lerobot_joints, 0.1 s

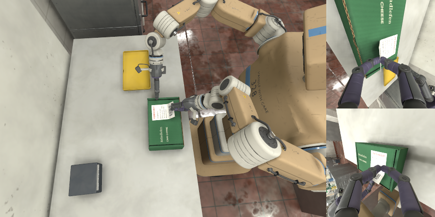R joints 108 27 -104 73 -49 38 -117, 507 -99 135, 4 65 -76, 2 -76 -65, 0, tips 0 -6 145, 0 7 146. L joints 120 -11 -104 102 -70 -17 21, 434 -37 114, 62 -18 -77, 78 0 63, 0, tips 0 5 145, 0 -5 146. Torso joints 468. Base. Camera 510 262 867, -3 -38 -93, -100 7 1
{"right_j1.pos": 108.0, "right_j2.pos": 26.9, "right_j3.pos": -104.5, "right_j4.pos": 73.3, "right_j5.pos": -49.3, "right_j6.pos": 38.2, "right_j7.pos": -117.3, "right_grip.pos": 0, "right_thumb_x.pos": 0.0, "right_thumb_y.pos": -6.2, "right_thumb_z.pos": 145.2, "right_index_x.pos": 0.0, "right_index_y.pos": 7.3, "right_index_z.pos": 146.2, "left_j1.pos": 120.1, "left_j2.pos": -10.8, "left_j3.pos": -104.4, "left_j4.pos": 102.1, "left_j5.pos": -70.2, "left_j6.pos": -16.6, "left_j7.pos": 20.5, "left_grip.pos": 0, "left_thumb_x.pos": 0.0, "left_thumb_y.pos": 4.6, "left_thumb_z.pos": 144.8, "left_index_x.pos": 0.0, "left_index_y.pos": -5.5, "left_index_z.pos": 145.6, "t1.pos": 467.6, "forward.pos": 0.0, "left.pos": 0.0, "turn_left.pos": 0.0}

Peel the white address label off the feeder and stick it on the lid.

{"right_j1.pos": 105.8, "right_j2.pos": 22.5, "right_j3.pos": -103.7, "right_j4.pos": 71.2, "right_j5.pos": -47.7, "right_j6.pos": 35.7, "right_j7.pos": -115.4, "right_grip.pos": 0, "right_thumb_x.pos": 0.0, "right_thumb_y.pos": -3.3, "right_thumb_z.pos": 144.6, "right_index_x.pos": 0.0, "right_index_y.pos": 4.4, "right_index_z.pos": 144.5, "left_j1.pos": 119.7, "left_j2.pos": -10.7, "left_j3.pos": -104.4, "left_j4.pos": 101.9, "left_j5.pos": -70.0, "left_j6.pos": -16.3, "left_j7.pos": 20.2, "left_grip.pos": 0, "left_thumb_x.pos": 0.0, "left_thumb_y.pos": -21.4, "left_thumb_z.pos": 127.1, "left_index_x.pos": 0.0, "left_index_y.pos": 32.9, "left_index_z.pos": 116.3, "t1.pos": 467.6, "forward.pos": 0.1, "left.pos": 0.1, "turn_left.pos": 0.0}
